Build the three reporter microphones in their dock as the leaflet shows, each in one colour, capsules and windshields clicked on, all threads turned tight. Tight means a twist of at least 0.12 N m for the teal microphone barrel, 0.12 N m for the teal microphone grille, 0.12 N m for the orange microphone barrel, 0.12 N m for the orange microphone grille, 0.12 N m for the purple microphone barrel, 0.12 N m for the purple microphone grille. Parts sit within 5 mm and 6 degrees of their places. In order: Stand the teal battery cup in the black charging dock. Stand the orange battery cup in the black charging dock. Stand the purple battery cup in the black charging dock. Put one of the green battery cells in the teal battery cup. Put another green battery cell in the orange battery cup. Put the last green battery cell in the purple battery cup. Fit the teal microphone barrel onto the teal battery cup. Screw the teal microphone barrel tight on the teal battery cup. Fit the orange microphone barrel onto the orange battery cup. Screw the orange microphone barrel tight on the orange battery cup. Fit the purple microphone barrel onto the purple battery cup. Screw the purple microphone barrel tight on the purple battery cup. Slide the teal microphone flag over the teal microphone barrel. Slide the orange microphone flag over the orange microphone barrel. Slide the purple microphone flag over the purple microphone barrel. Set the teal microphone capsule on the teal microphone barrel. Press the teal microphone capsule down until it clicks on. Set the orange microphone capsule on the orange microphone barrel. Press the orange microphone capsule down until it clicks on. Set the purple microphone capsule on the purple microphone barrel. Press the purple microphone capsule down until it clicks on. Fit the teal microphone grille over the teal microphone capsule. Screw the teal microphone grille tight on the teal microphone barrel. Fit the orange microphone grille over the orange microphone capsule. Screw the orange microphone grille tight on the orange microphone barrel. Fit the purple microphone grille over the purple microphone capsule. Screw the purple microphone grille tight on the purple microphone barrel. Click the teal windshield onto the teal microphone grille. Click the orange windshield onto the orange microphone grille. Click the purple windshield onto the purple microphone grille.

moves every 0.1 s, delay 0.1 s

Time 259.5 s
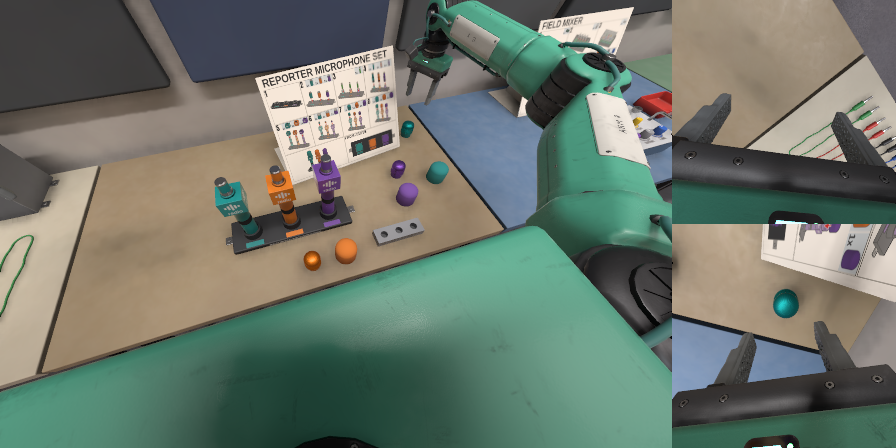C560 R567611433499600500430500571063e603557347 L362573291500600500443500418110e342551207

hold
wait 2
R499499499
hold
R499499499
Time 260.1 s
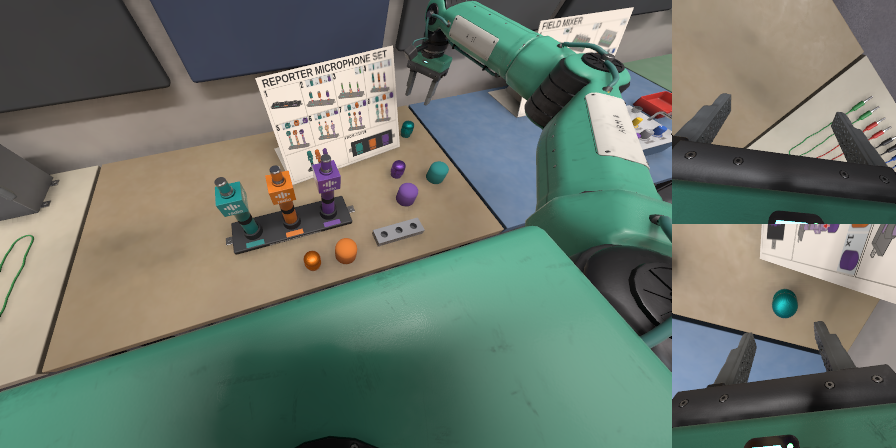C560 R566611433499600500430500571063e603556347 L362573291500600499443500418110e342551207

hold
hold
hold
R502505500500495499500e495507502 Le500505505
R503512501500491499500
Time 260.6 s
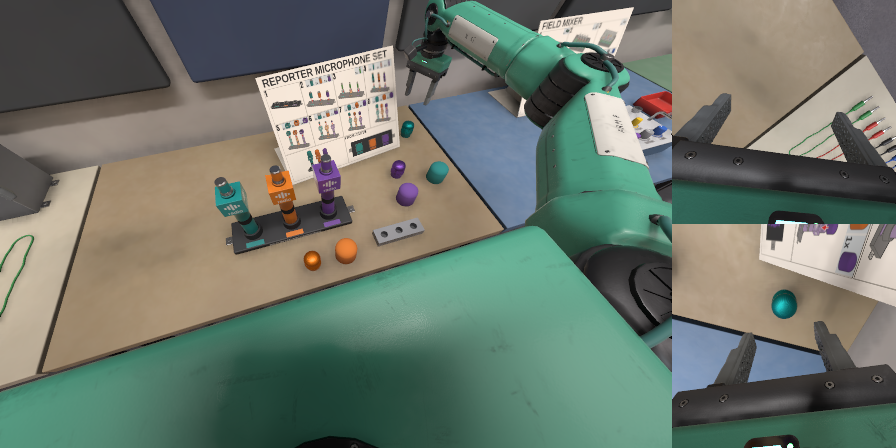C560 R567610434500600500428500569063e603556347 L362572291500600500443500418110e342551208

R502518501
R501522500500498500500
R501525499
R501524499
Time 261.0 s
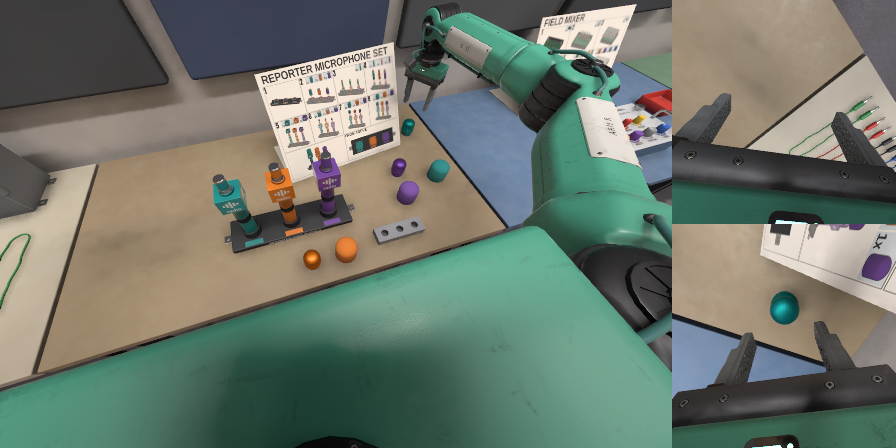C560 R567619434500600500424500565063e602560347 L362571291500600500443500418110e342550208

R500525499
R500525499
R501524499
R501524499
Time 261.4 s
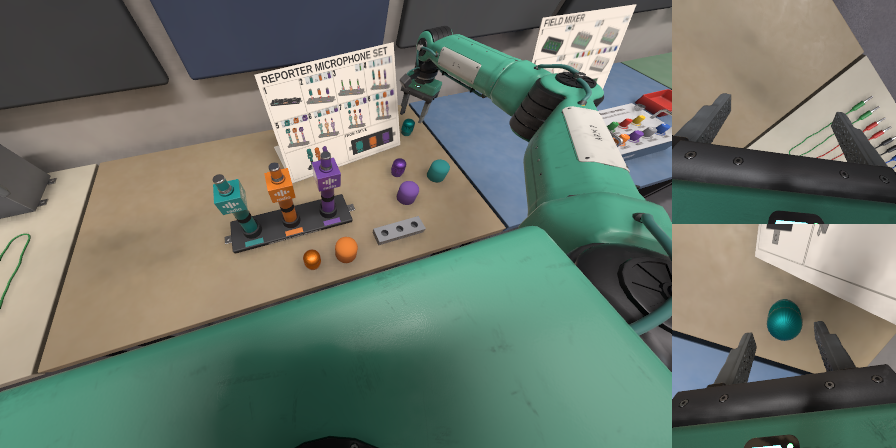C560 R567631434500600500424500565063e601565348 L362571291500600500443500418110e342550208

R501525499
R501523500
R500515499
R500507499
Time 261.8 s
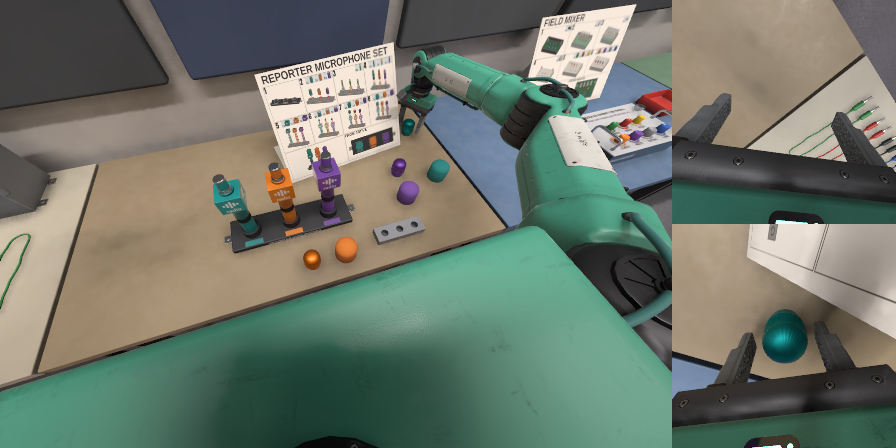C560 R567640434500600500424500565063e599569348 L362571291500600499443500418110e342550208

R500502499
R500500499
hold
R501499499500500500469
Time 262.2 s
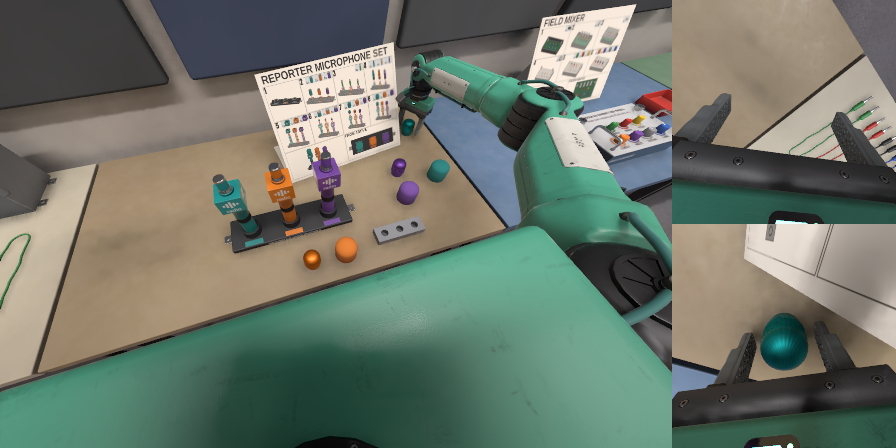C560 R567641434500600500424500565063e599570348 L362571291500600500443500418110e342550208

hold
hold
hold
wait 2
R500489499
